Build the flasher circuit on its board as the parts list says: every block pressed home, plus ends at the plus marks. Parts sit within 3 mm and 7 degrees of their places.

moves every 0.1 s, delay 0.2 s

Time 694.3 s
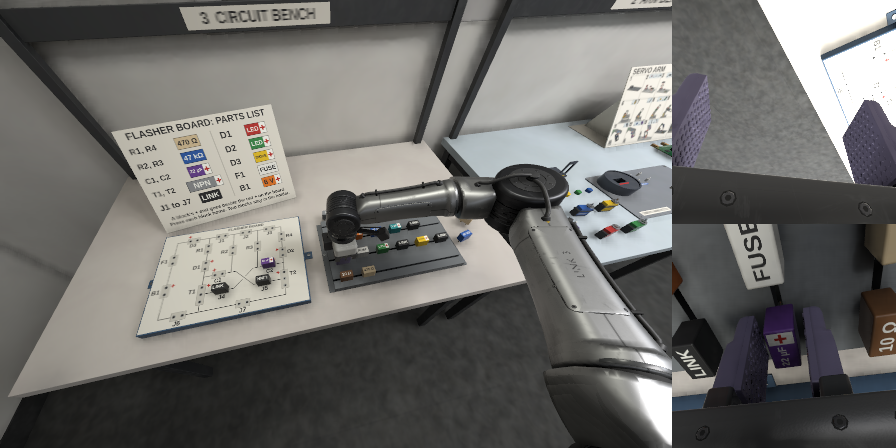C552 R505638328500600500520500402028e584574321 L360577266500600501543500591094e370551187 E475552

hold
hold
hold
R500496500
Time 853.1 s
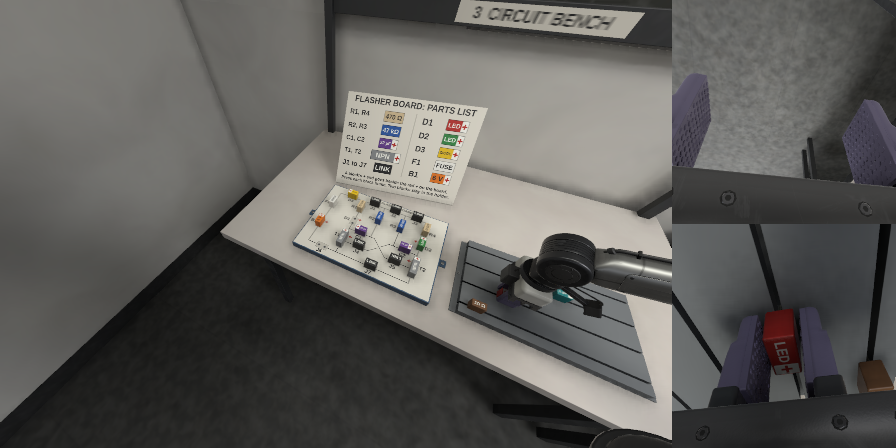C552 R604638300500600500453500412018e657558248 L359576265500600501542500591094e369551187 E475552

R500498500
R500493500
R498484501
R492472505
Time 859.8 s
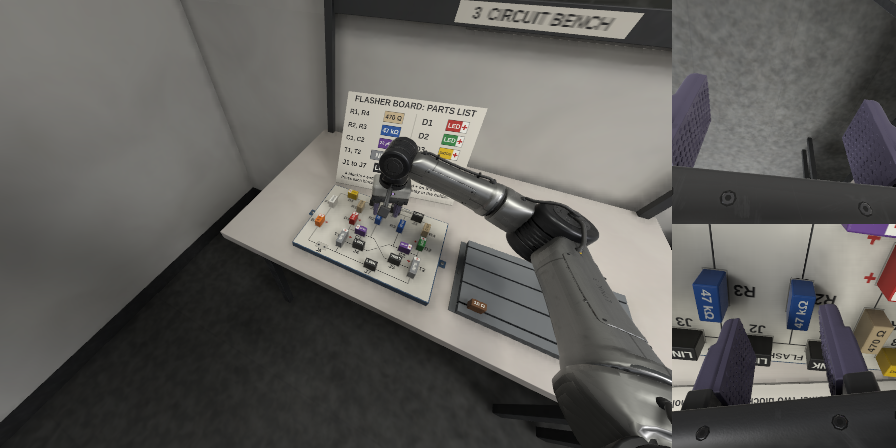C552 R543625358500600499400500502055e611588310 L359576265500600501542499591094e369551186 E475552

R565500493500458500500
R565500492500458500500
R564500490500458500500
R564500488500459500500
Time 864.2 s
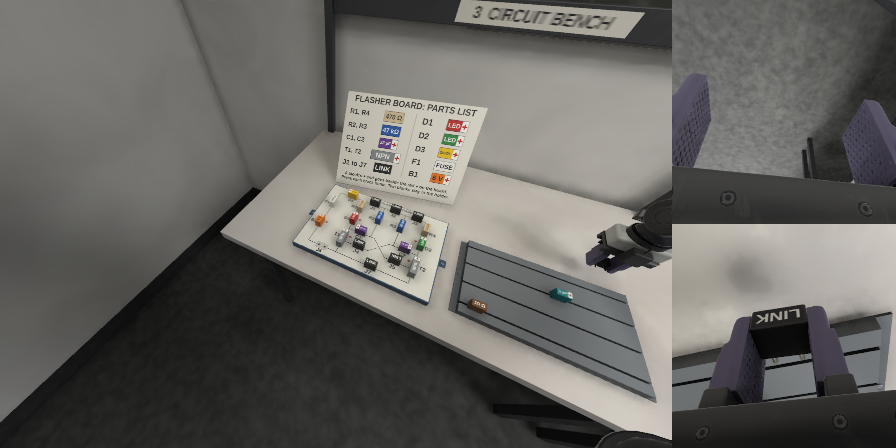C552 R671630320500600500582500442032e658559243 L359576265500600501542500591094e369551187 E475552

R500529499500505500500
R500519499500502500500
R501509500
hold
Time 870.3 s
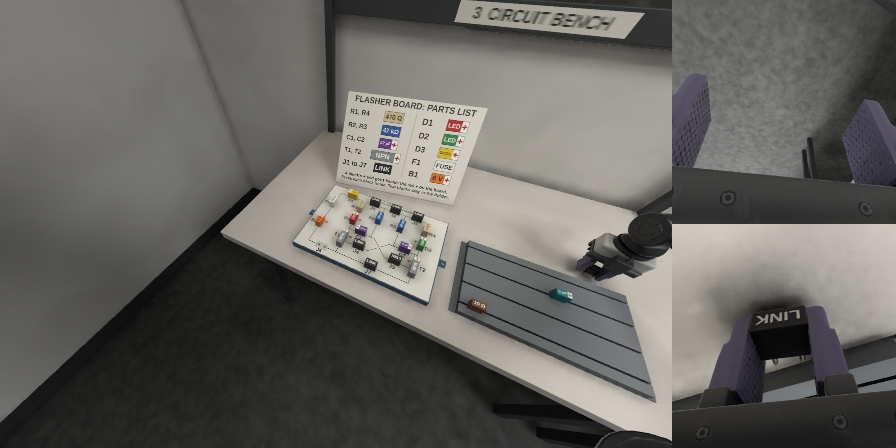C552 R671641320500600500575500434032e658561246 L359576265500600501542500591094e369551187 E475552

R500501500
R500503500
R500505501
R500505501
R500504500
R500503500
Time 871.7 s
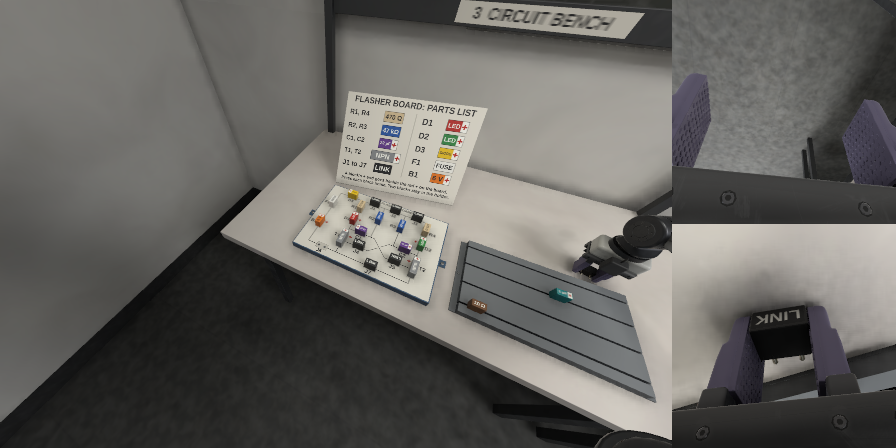C552 R671644320500600499575499434042e658562248 L359576265500600501542500591094e369551187 E475552

hold
R500495500
R500487500
R501474500
R501464500500500500513
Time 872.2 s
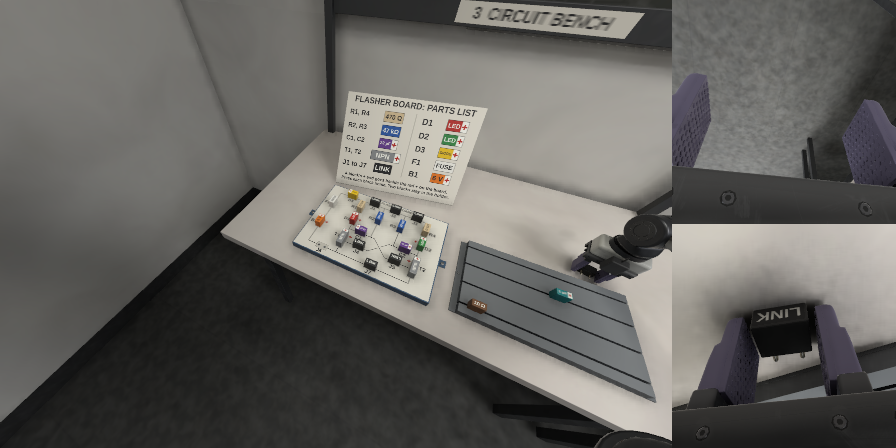C552 R671641320500600499575499434042e658561247 L359576265500600501542500591094e369551187 E475552

R501469500
R500484499
R499501499
R499510500
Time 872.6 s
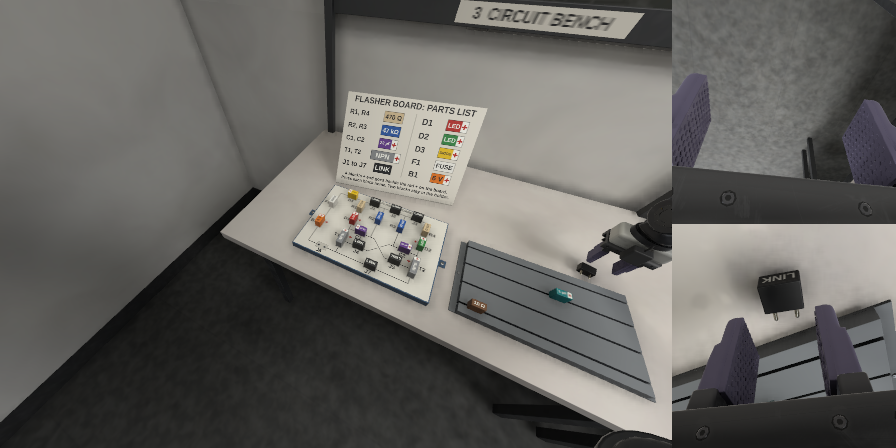C552 R672630320501600499575499434042e658558243 L359576265500600501542499591094e369551187 E475552

R500510500
R500504500501500500500
hold
hold
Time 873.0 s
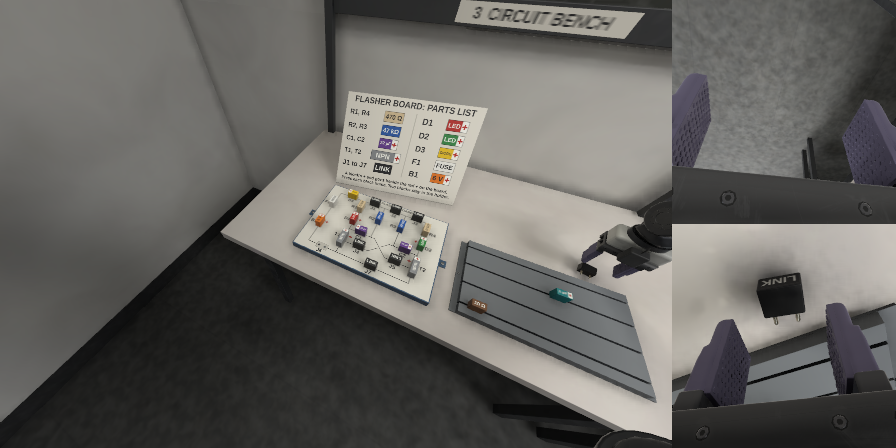C552 R671633320500600499575499434055e658559244 L359576265500600501542500591094e369551187 E475552

hold
hold
R501505501500500500492
R501511501
R500518500
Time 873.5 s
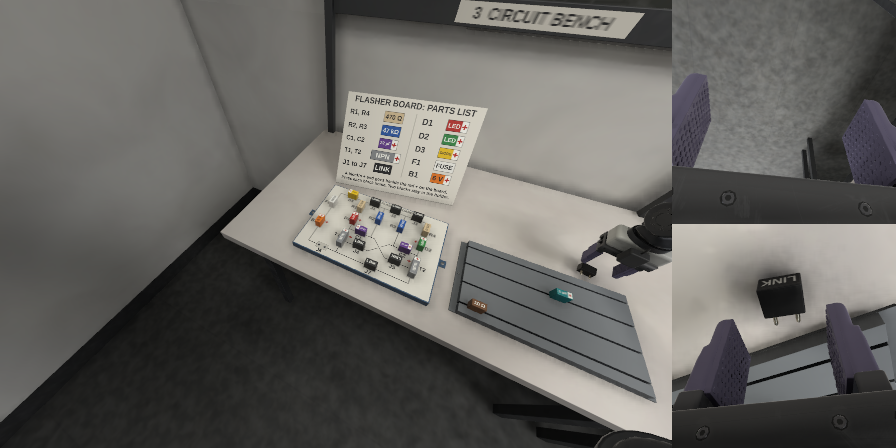C552 R672633320500600500575500434055e658559244 L359576265500600501542500591094e369551187 E475552

R499521500500501500500
R500520500
R500515500
R501508500
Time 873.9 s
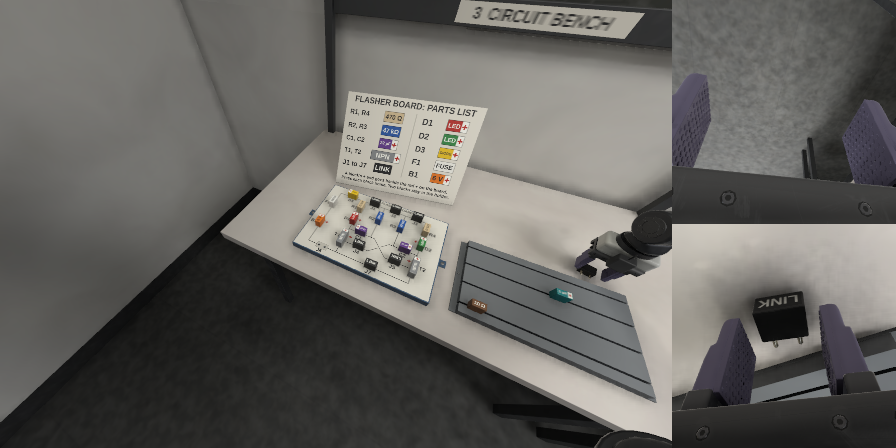C552 R671641320500600500574500433047e658561247 L359576265500600501542500591094e369551187 E475552

R500503500500500500460
R500500500500500500460
R499499500500500500460
R500500500
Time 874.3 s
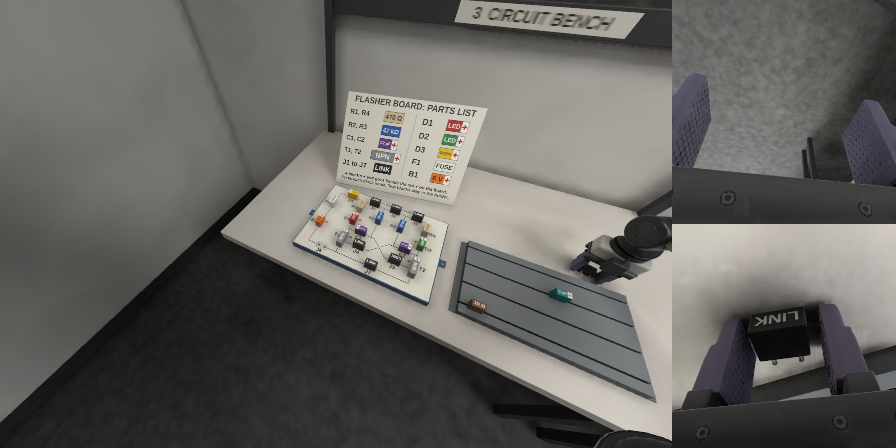C552 R672643320500600500574500433047e658561248 L359576265500600501542500591094e369551187 E475552

R500500500500500500461
hold
R500499500
R500495499
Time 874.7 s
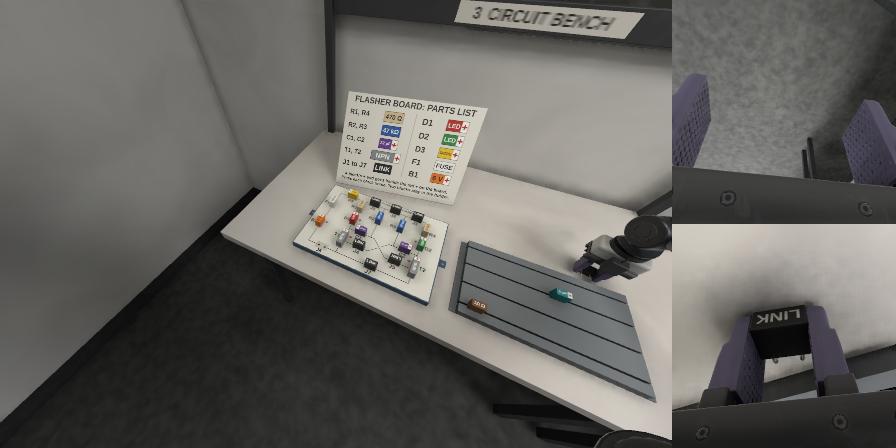C552 R672643320500600500574500433032e658561248 L359576265500600501542500591094e369551187 E475552

R500489499
R500477499
R500469499e502497488
R500473500500499500500e501496490
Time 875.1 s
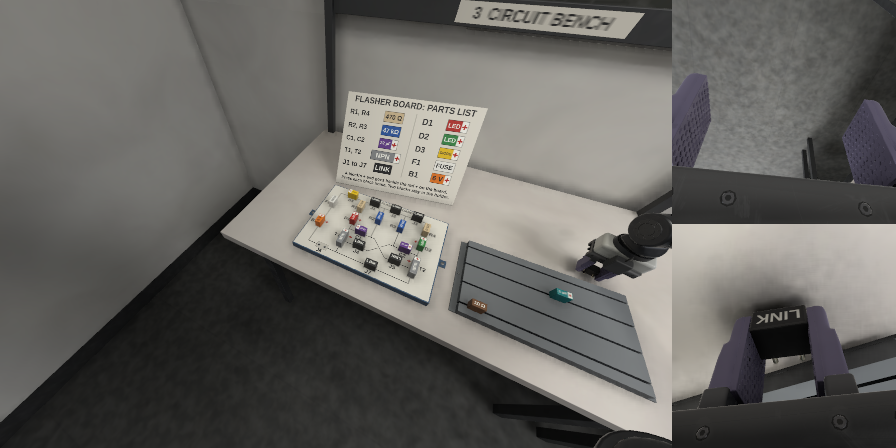C552 R671638320500600500574500433032e658560246 L359576265500600501542500591094e369551187 E475552

R500486501e500498496
R500509501
R500526500
R500528500
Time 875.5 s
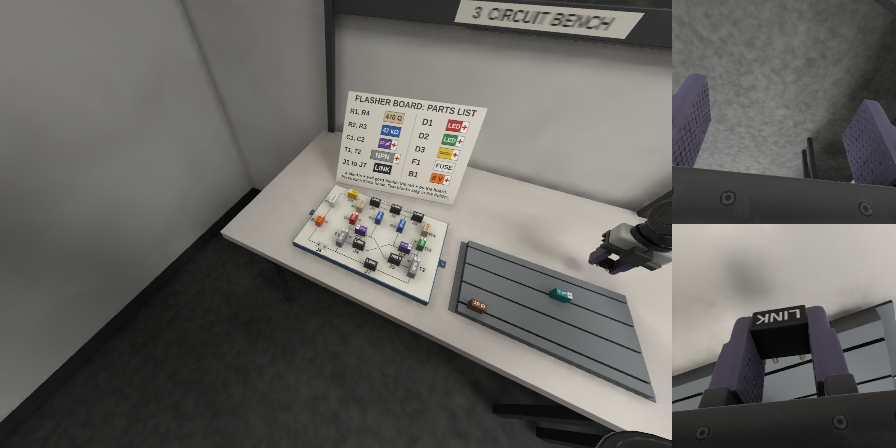C552 R672633320500600500575500434032e658559244 L359576265500600501542500591094e369551187 E475552

R500518500
R500508500
hold
hold
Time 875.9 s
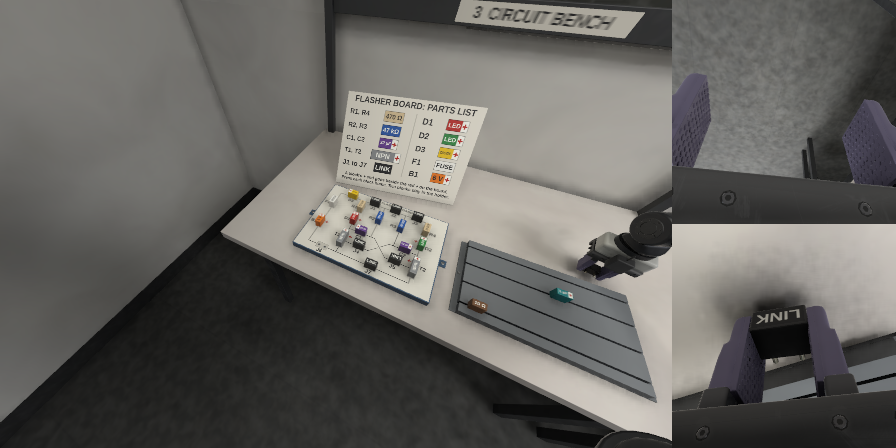C552 R671641320500600500575500434032e658561246 L359576265500600501542500591094e369551187 E475552

hold
R500501500
R500503500
R500505501499500500500
R500505501
R500504500
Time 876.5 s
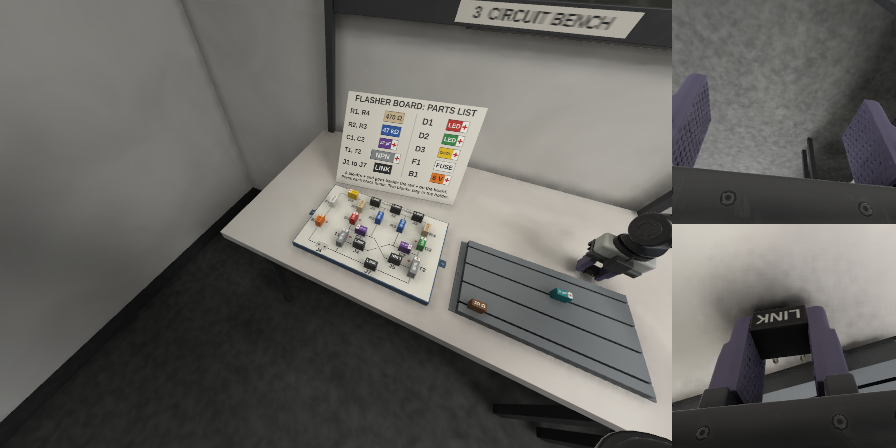C552 R671642320500600500575500434032e658561247 L359576265500600501542500591094e369551187 E475552

R500503500
hold
hold
R500501500500500500510
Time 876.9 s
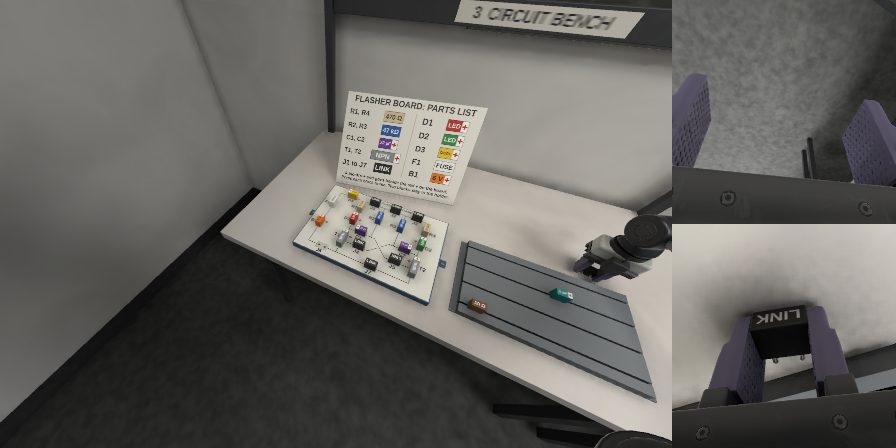C552 R672643320500600500575500434032e658562248 L359576265500600501542500591094e369551187 E475552

hold
hold
hold
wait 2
R500497500
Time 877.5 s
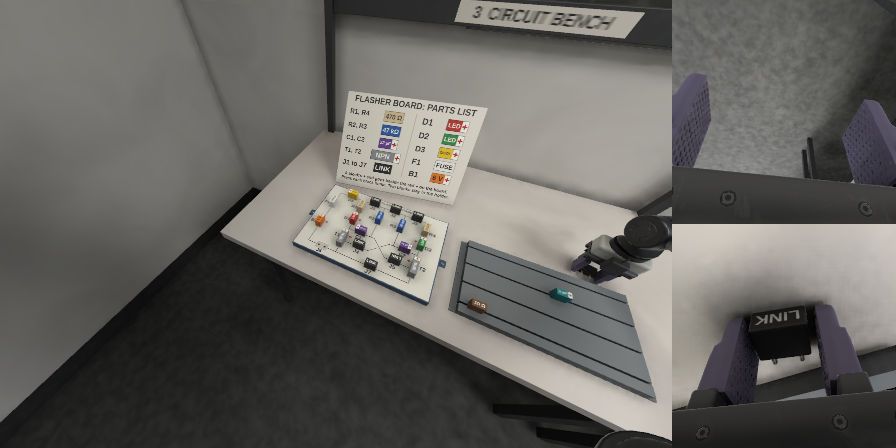C552 R672643320500600500575500434042e658562248 L359576265500600501542500591094e369551187 E475552

R500492500
R500482500
R500469500
R500465500500500500513
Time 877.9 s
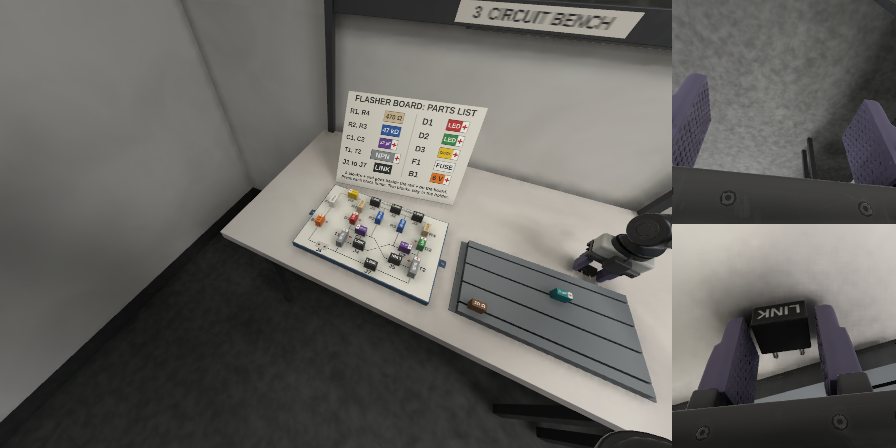C552 R671640320500600499575499434042e658561246 L359576265500600501542500591094e369551187 E475552

R500476500
hold
R499505500
R500510500
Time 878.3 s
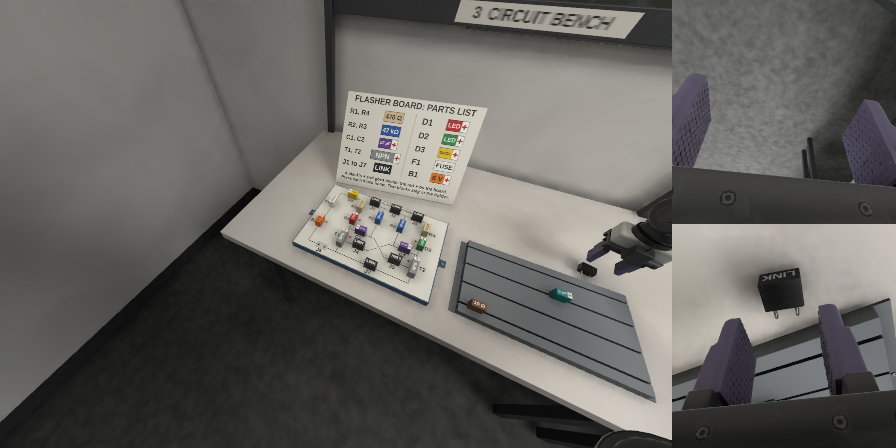C552 R671630320500600500575499434055e658558243 L359576265500600501542499591094e369551187 E475552

R500507500
hold
hold
R500506499501500500492
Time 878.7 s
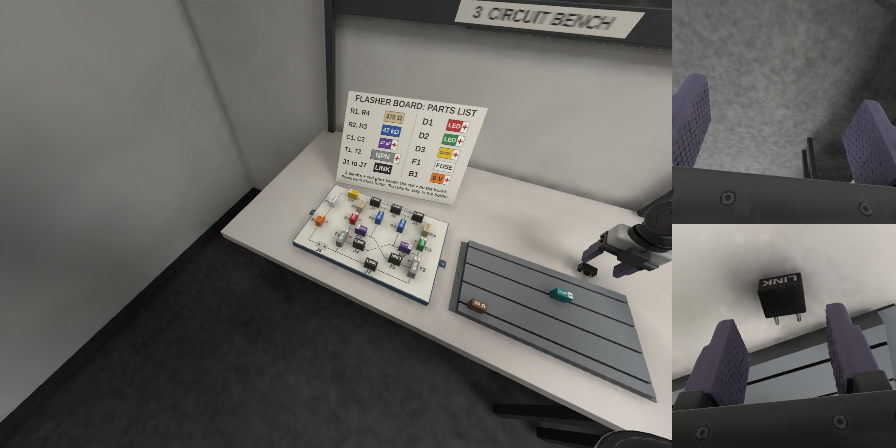C552 R671632320500600500575499434055e658559244 L359576265500600501542500591094e369551187 E475552

R501512500
R501518500
R500521500
R500520500
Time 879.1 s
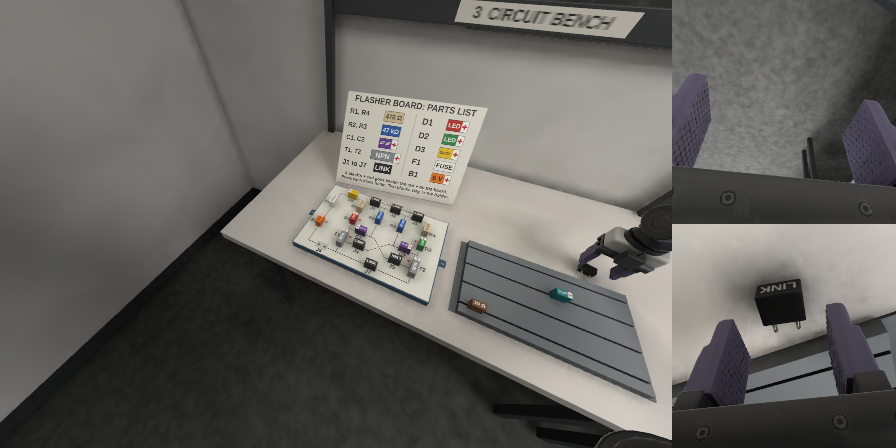C552 R672637320500600500575500434054e658560245 L359576265500600501542500591094e369551187 E475552

R500516500
hold
R500503500500501500460
R500500500500501500460
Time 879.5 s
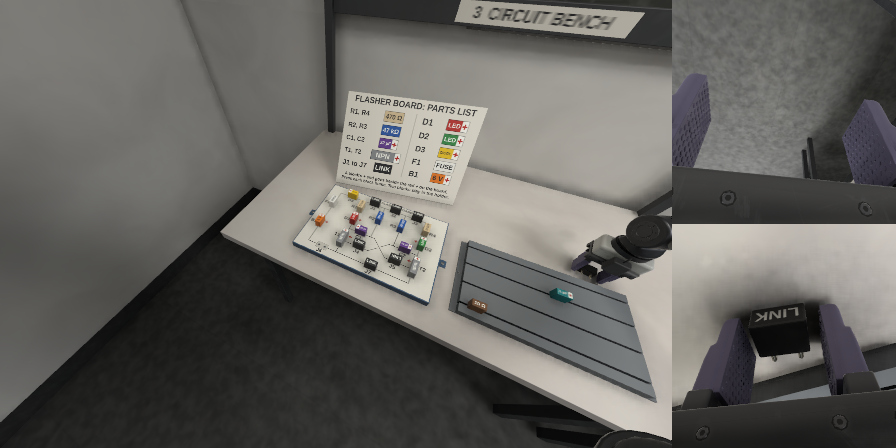C552 R672643320500600500575500434047e658561247 L359576265500600501542500591094e369551187 E475552

R500500500500500500462
hold
R500499500
R500494500
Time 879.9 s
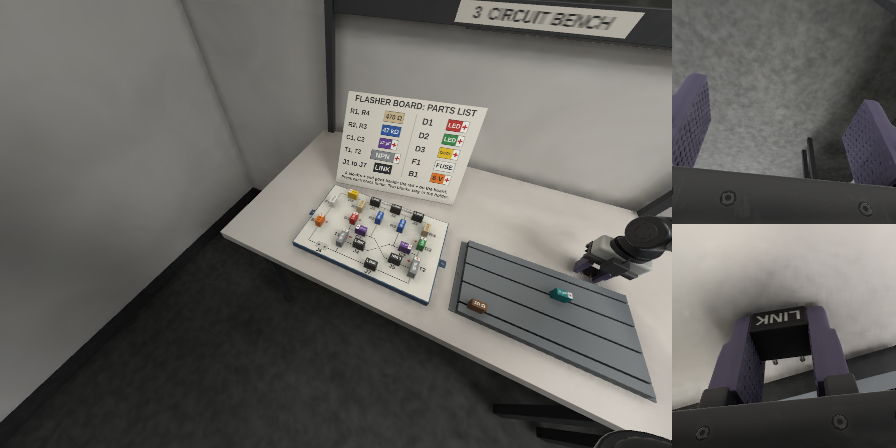C552 R672643320500600500575500433032e658561247 L359576265500600501542500591094e369551187 E475552

R500488499
R500477499
R500469500e501494488
R500473501e501496493
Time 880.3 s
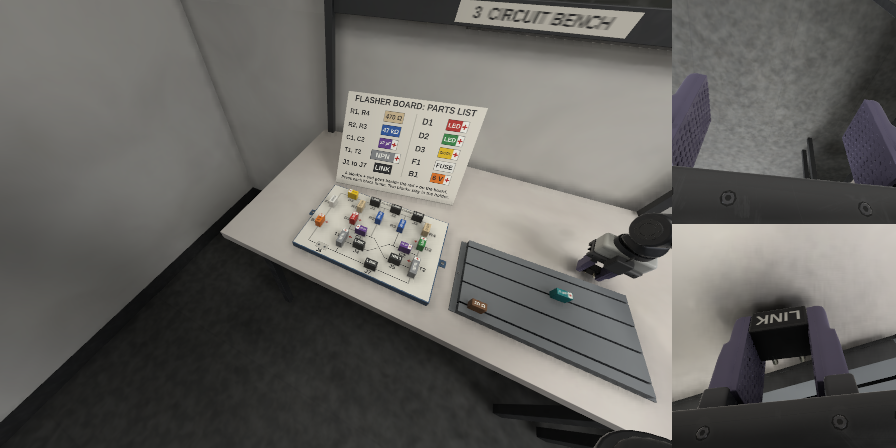C552 R672638319500600500575500434032e658560245 L359576265500600501542500591094e369551187 E475552

R499486501e501500497
R499509501
R499527500500499500500
R500528500
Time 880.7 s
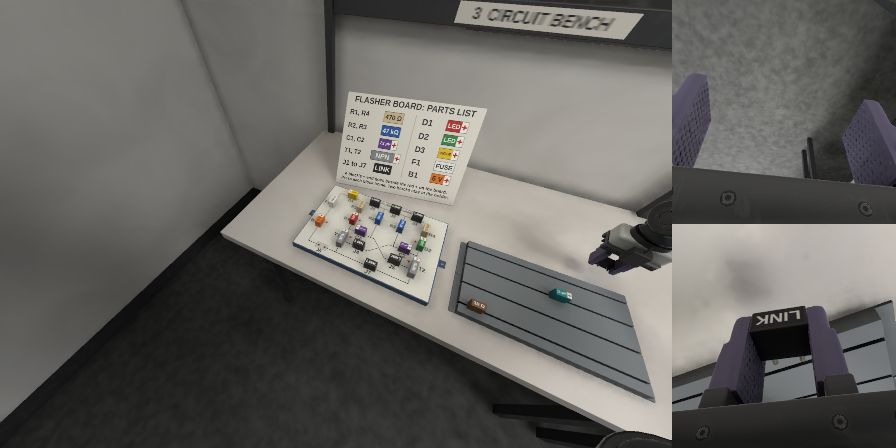C552 R671633320500600500575500433032e658560244 L359577265500600501542499591094e369551186 E475552

R500518500
R501508500
hold
hold
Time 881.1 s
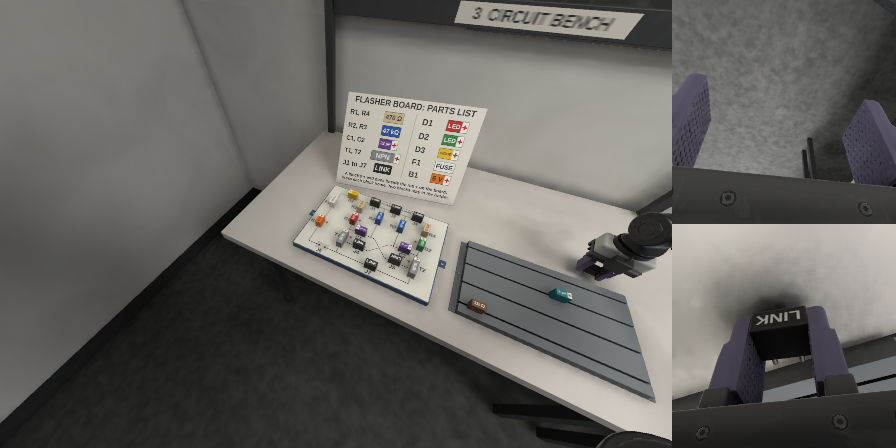C552 R671642320500600500575500434032e658562246 L359577265500600501542500591094e369551187 E475552

hold
R499501500
R499503500
R500505501499500500500
R500505501
R500504501
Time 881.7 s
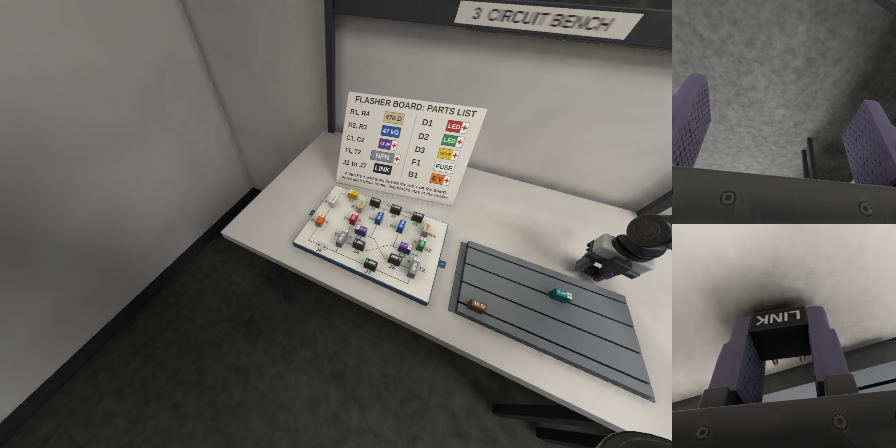C552 R671642320500600500575500434032e658562246 L359577265500600501542500591094e369551186 E475552

hold
R500501500
hold
hold
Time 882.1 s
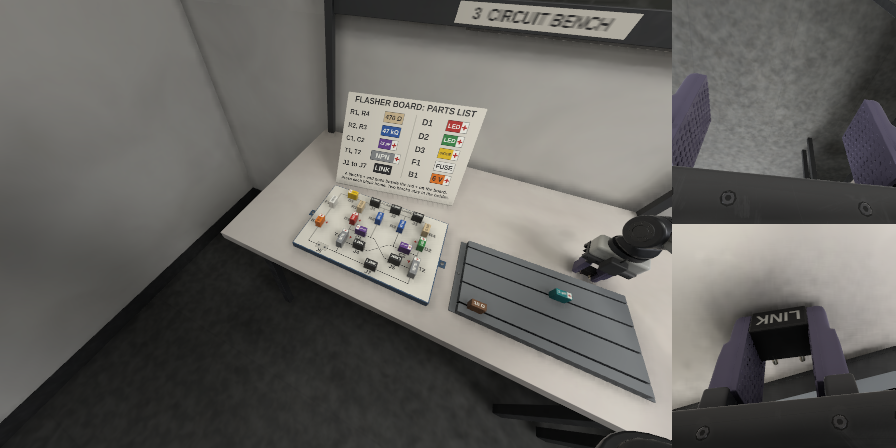C552 R671644320500600500575499434032e658562248 L359577265500600501542500591094e369551186 E475552

R499500500500500500510
hold
hold
hold
hold
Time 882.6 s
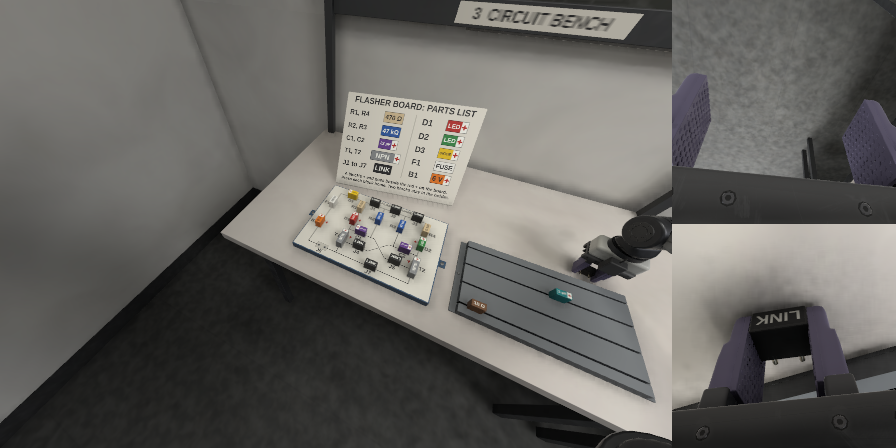C552 R671644320500600500575499434040e658562248 L359577265500600501542500591094e369551186 E475552

hold
R500499500
R500493500
R500485500
R501472500
R501464500500500500513
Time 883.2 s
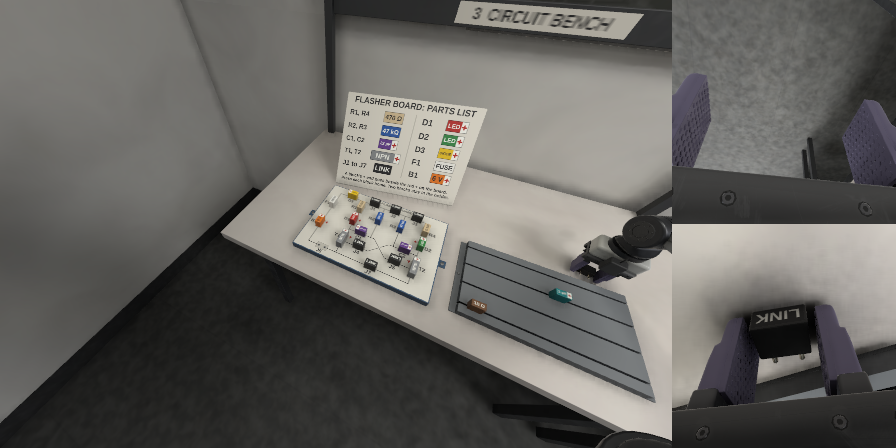C552 R671642320500600500575500434042e658562247 L359577265500600501542500591094e369551186 E475552

R501472499
R500488499
R500503499
R500510500
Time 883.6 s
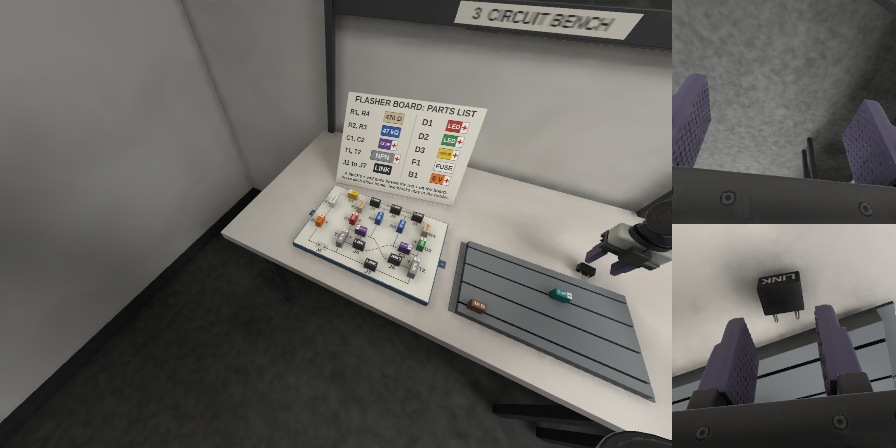C552 R671631320500600500575499434042e658559243 L359577265500600501542499591094e369551186 E475552

hold
R500503500
hold
hold
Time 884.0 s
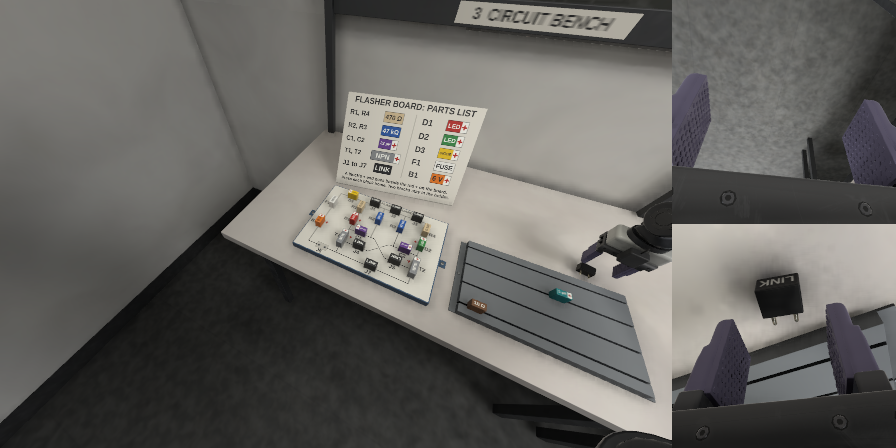C552 R672633320500600500575499434055e658560244 L359577265500600501542500591094e369551187 E475552

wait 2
R500505501501500500492
R500511501
R499518501
R499522500
R499520500500501500500
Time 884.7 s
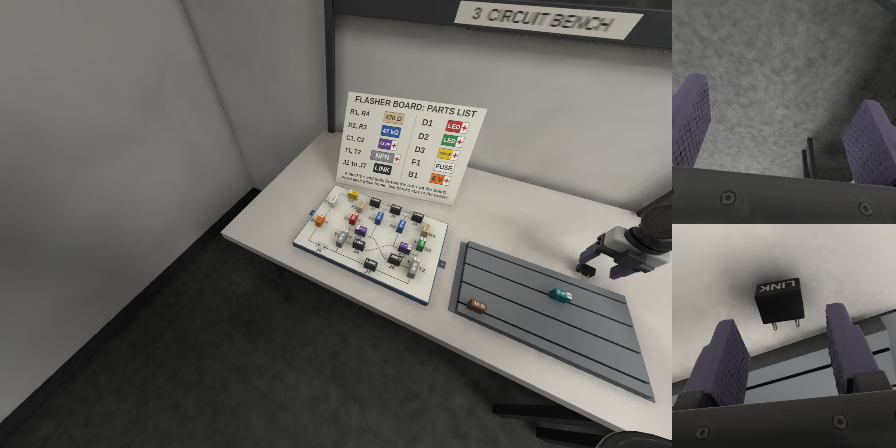C552 R671636320500600500575500434055e658560245 L359577265500600501542500591094e369551186 E475552

R500515500
R501508500
R500503500500500500460
R500500500500500500460
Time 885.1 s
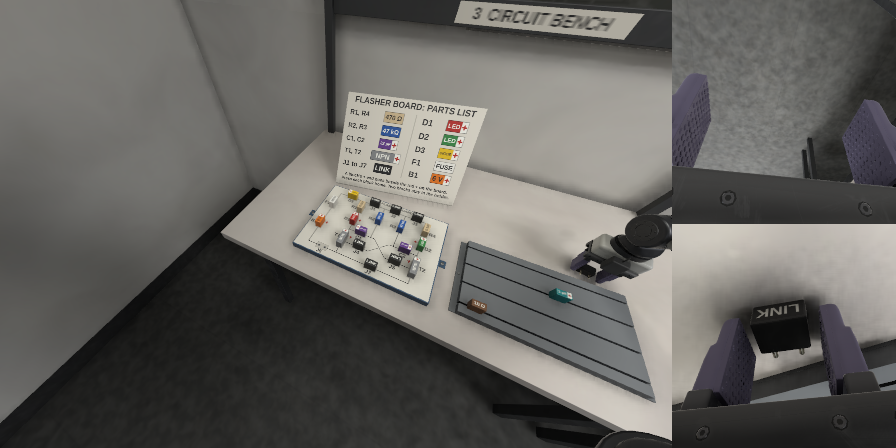C552 R671644320500600500575500433047e658562247 L359577265500600501542500591094e369551186 E475552

R500500500500499500462
hold
R500499500500500500500
R500495499
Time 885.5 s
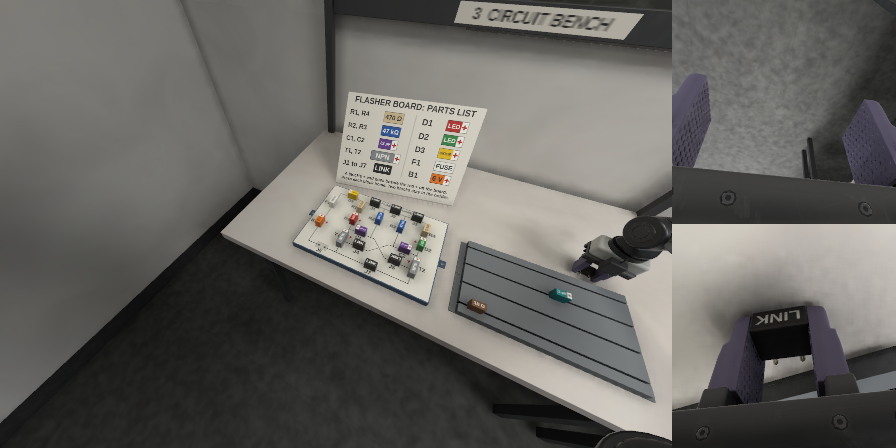C552 R671644320500600500575500434032e658562248 L359577265500600501542500591094e369551186 E475552

R500488499
R500477499
R500468500
R501473500
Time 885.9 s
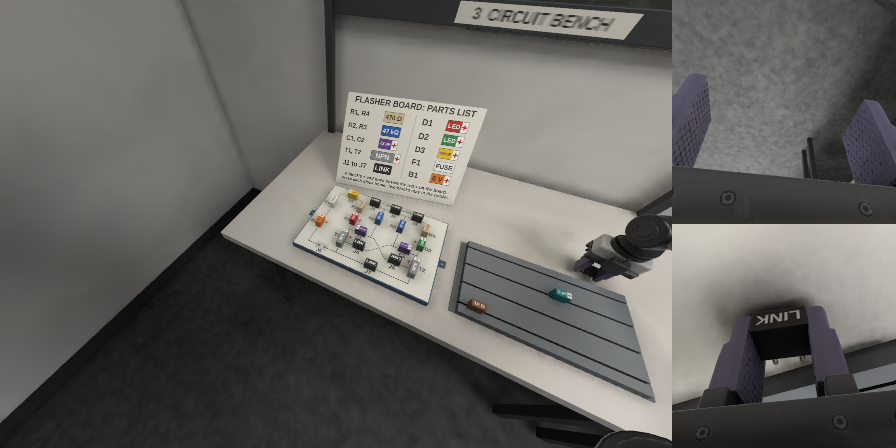C552 R671642320500600500575500434032e658561246 L359577265500600501542500591094e369551186 E475552

R501486500
R500509500e501507502
R500526500
R499528501
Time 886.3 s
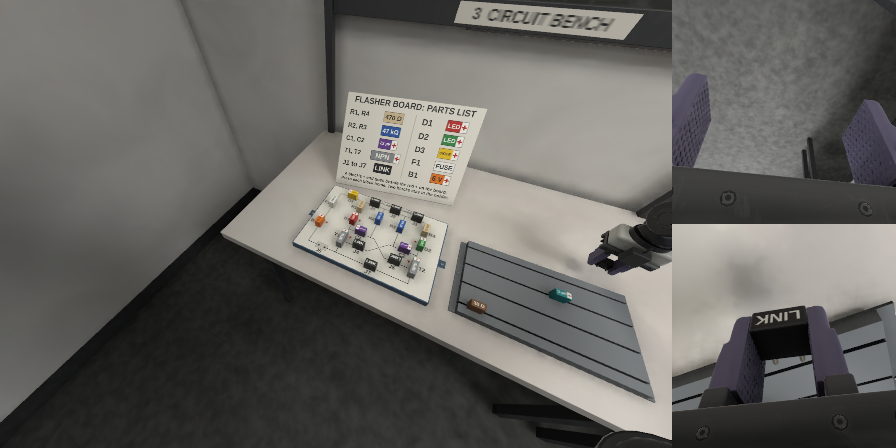C552 R671632320500600500575500434032e658559243 L359577265500600501542499591094e369551186 E475552

R500518500
R501508500
hold
hold
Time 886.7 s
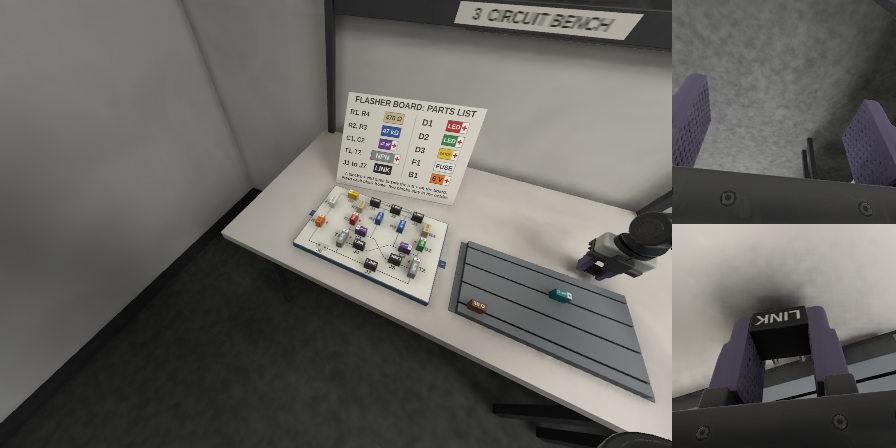C552 R671642320500600500575500434032e658562246 L359577265500600501542500591094e369551186 E475552

hold
R499500500
R499502500
R500505500
R500506500499500500500
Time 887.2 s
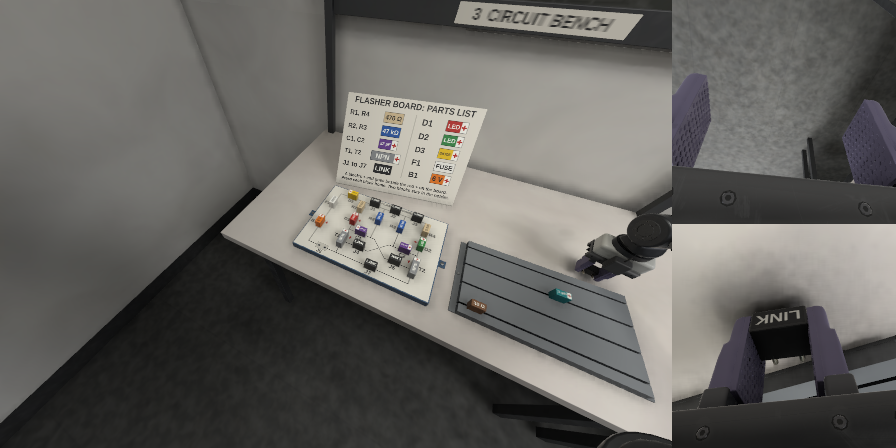C552 R671642320500600500575500434032e658562246 L359577265500600501542500591094e369551186 E475552

R499505501
R499503501
hold
hold
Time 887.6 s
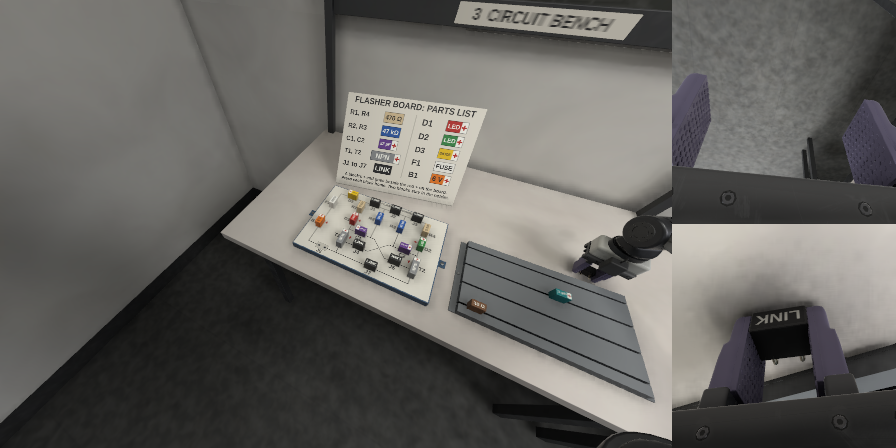C552 R671644320500600499575500434032e658563247 L359577265500600501542500591094e369551186 E475552

R500501500500500500510
hold
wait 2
R500500500
hold
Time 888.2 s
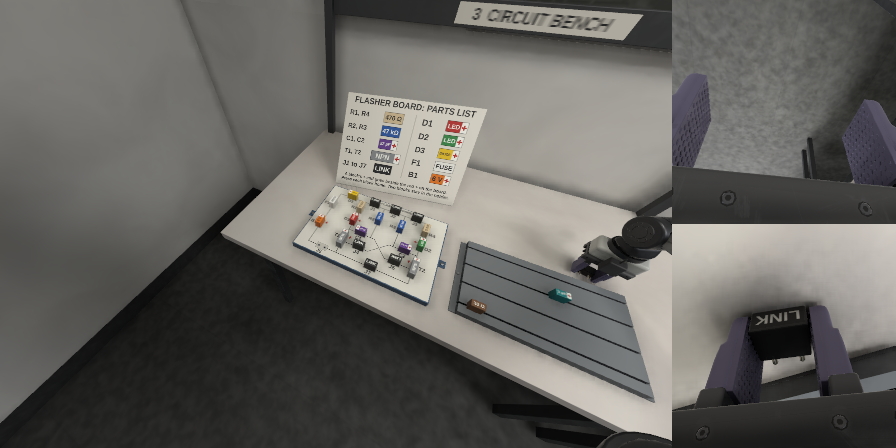C552 R671644320500600500575500434042e658563248 L359577265500600501542500591094e369551186 E475552

R500498500
R500493500
R500485500
R500472500
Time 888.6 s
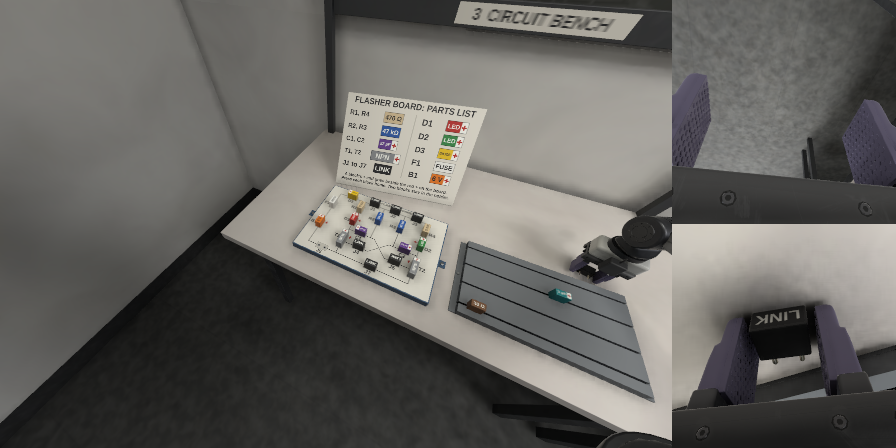C552 R671644320500600500575500434042e658563247 L359577265500600501542500591094e369551186 E475552

R500464500500500500513
R501472499
R501487499
R500503499
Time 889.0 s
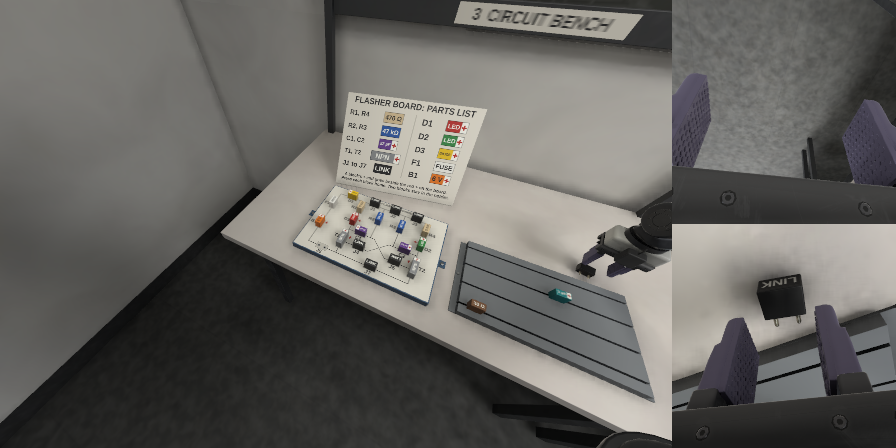C552 R671632320500600500575500434042e658560244 L359577265500600501542499591094e369551186 E475552

R500510500
R500509500
hold
hold
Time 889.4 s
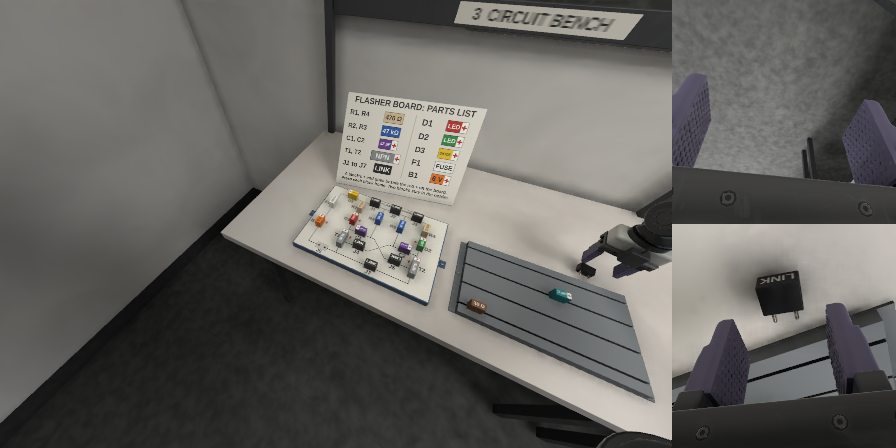C552 R671633320500600499575500434055e658560244 L359577265500600501542500591094e369551186 E475552

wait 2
R500505500501500500492
R499511501
R499518501
R499522501
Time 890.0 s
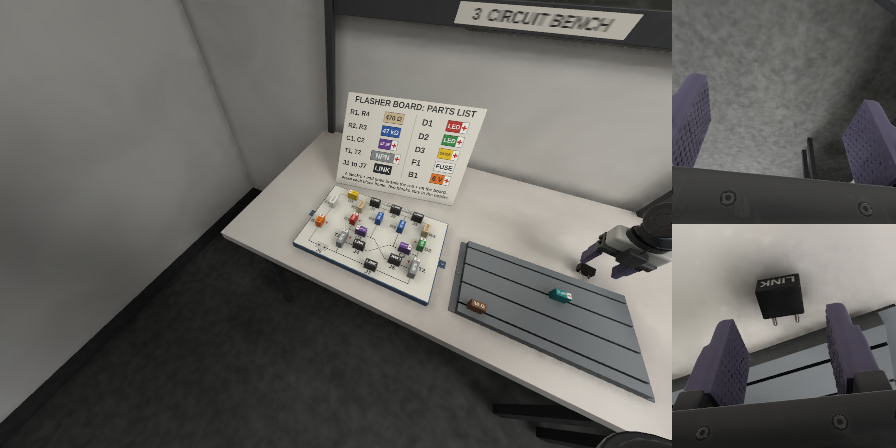C552 R672635320500600500575500434055e658560244 L359577265500600501542499591094e369551186 E475552

R500521500
R500515500
R501507499
R500502500500501500460
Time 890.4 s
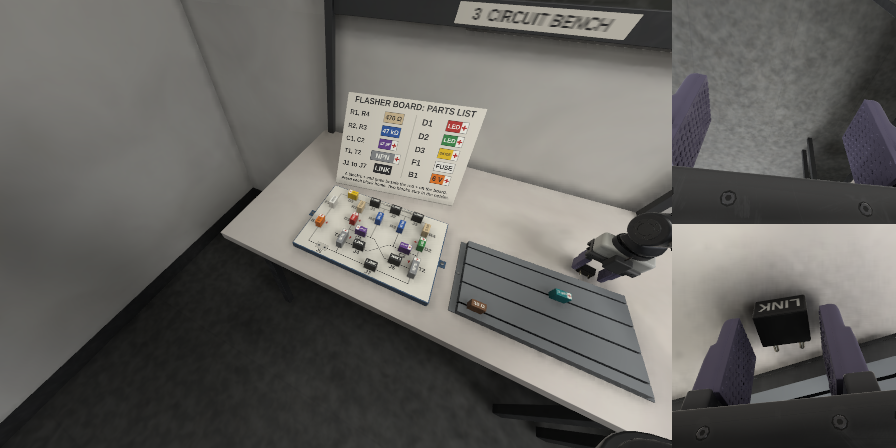C552 R671643320500600500575500434047e658562247 L359577265500600501542500591094e369551186 E475552

R500500500500501500460
R500500500500500500462
R500500500
hold
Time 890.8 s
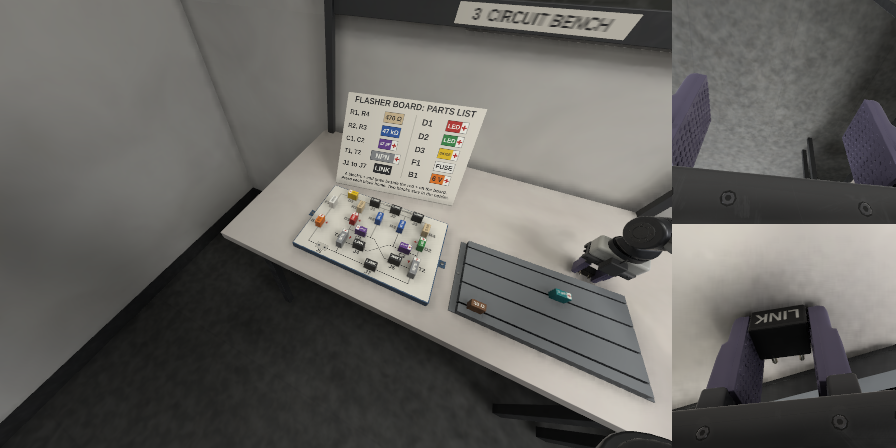C552 R671644320500600500574500433032e658562247 L359577265500600501542500591094e369551186 E475552

R500495500
R500488499
R500476499
R500469500
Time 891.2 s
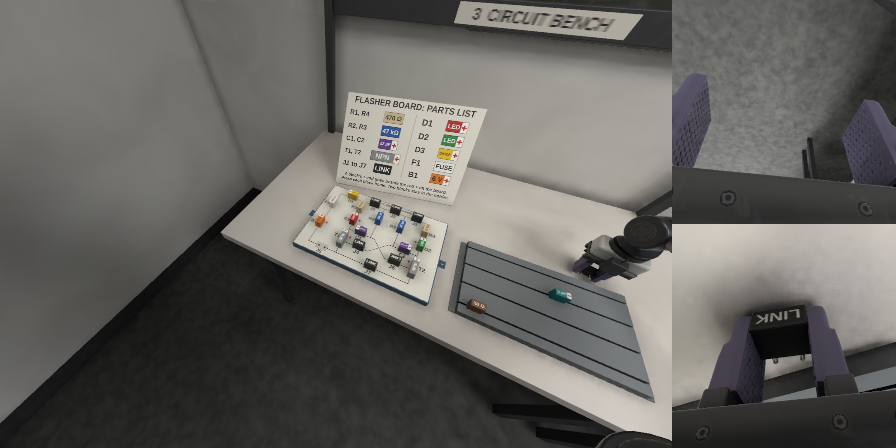C552 R671643320500600500575500433032e658562247 L359577265500600501542500591094e369551186 E475552

R500473500
R500486500
R501509500500499500500
R501527500
